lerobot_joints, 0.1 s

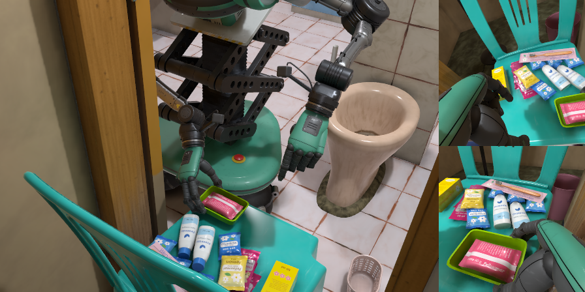R joints 53 -4 -86 71 -16 -45 114, 442 270 435, -1 61 -79, 100 1 -1, 71, tips 16 6 125, 24 93 126, 6 91 125, -10 43 56, -22 42 51. L joints -34 41 51 127 68 -53 14, 401 444 601, 4 -26 -96, -96 -27 4, 39, tips 16 -9 124, 15 -83 125, 6 -43 74, -10 -41 65, -22 -39 59. Torso joints 46. Camera 1144 752 1260, -66 -43 -61, -56 83 1
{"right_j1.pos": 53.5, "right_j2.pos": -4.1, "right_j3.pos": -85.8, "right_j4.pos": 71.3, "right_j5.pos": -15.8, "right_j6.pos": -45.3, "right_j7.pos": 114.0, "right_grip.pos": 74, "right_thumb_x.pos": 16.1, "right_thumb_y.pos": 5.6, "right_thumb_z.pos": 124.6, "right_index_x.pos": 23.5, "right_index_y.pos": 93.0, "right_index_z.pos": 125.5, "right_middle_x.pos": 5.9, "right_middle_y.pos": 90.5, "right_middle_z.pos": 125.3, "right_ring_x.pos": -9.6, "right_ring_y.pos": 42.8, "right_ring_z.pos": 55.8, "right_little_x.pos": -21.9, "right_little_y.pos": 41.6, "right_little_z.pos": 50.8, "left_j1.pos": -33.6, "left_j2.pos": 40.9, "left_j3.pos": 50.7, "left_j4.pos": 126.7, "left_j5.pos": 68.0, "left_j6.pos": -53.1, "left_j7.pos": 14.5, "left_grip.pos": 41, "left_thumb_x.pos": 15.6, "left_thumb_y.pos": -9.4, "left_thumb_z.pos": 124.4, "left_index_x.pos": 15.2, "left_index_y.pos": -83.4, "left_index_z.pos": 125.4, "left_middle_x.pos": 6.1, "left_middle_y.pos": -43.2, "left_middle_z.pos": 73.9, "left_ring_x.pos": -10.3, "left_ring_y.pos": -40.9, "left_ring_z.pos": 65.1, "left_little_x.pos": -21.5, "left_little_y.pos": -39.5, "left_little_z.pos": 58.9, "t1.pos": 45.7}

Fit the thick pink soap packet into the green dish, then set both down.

{"right_j1.pos": 53.3, "right_j2.pos": -4.6, "right_j3.pos": -86.1, "right_j4.pos": 69.6, "right_j5.pos": -16.7, "right_j6.pos": -44.1, "right_j7.pos": 115.0, "right_grip.pos": 59, "right_thumb_x.pos": 17.8, "right_thumb_y.pos": 24.8, "right_thumb_z.pos": 123.6, "right_index_x.pos": 22.6, "right_index_y.pos": 80.4, "right_index_z.pos": 126.4, "right_middle_x.pos": 5.9, "right_middle_y.pos": 82.0, "right_middle_z.pos": 124.5, "right_ring_x.pos": -9.7, "right_ring_y.pos": 43.0, "right_ring_z.pos": 55.8, "right_little_x.pos": -21.2, "right_little_y.pos": 40.9, "right_little_z.pos": 51.2, "left_j1.pos": -33.7, "left_j2.pos": 40.8, "left_j3.pos": 51.8, "left_j4.pos": 125.9, "left_j5.pos": 69.5, "left_j6.pos": -53.6, "left_j7.pos": 13.1, "left_grip.pos": 41, "left_thumb_x.pos": 15.5, "left_thumb_y.pos": -9.5, "left_thumb_z.pos": 124.4, "left_index_x.pos": 15.7, "left_index_y.pos": -83.8, "left_index_z.pos": 125.5, "left_middle_x.pos": 6.1, "left_middle_y.pos": -43.2, "left_middle_z.pos": 74.0, "left_ring_x.pos": -10.3, "left_ring_y.pos": -40.2, "left_ring_z.pos": 65.7, "left_little_x.pos": -21.2, "left_little_y.pos": -39.6, "left_little_z.pos": 58.7, "t1.pos": 45.5}
